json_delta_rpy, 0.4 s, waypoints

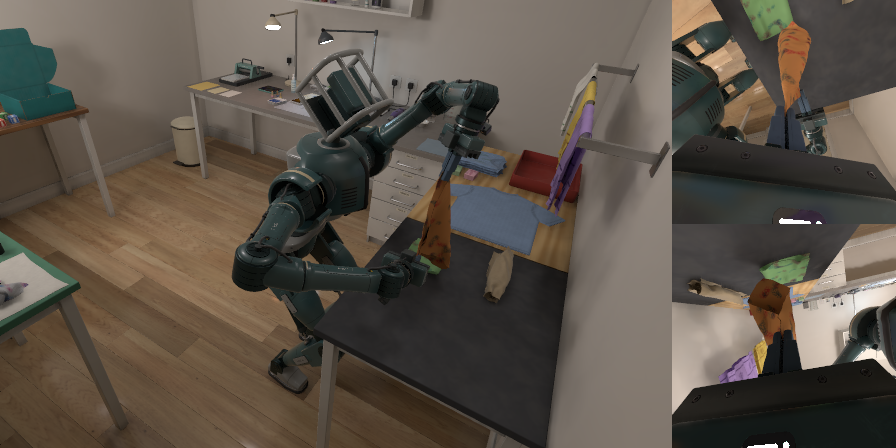R 388 -146 928, 1 95 -32, -100 0 -1, 2. L 391 -40 1139, -14 -18 -97, 80 -61 -1, 2. Base. Camera 579 -985 1592, -38 73 -57, 86 50 6

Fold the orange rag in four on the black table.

{"right": {"position": {"x": -8.8, "y": -37.6, "z": 23.9}, "rotation": {"roll": -12.5, "pitch": 0.4, "yaw": -0.2}, "grip": 0.00}, "left": {"position": {"x": -10.4, "y": 1.7, "z": -7.8}, "rotation": {"roll": -5.3, "pitch": 4.0, "yaw": 9.1}, "grip": 0.00}, "base": {"forward": -0.2, "left": -0.1, "turn_left": 0.0}}
